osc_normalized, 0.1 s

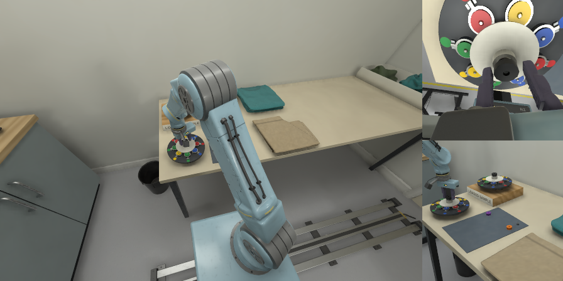R 525 199 83, 0 0 -100, 44 -90 0, 40. Camera 17 167 638, 65 -15 -74, -23 -97 0

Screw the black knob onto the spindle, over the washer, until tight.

[-0.014, -0.016, 0.001, 0.000, 0.000, 0.336, -0.10]
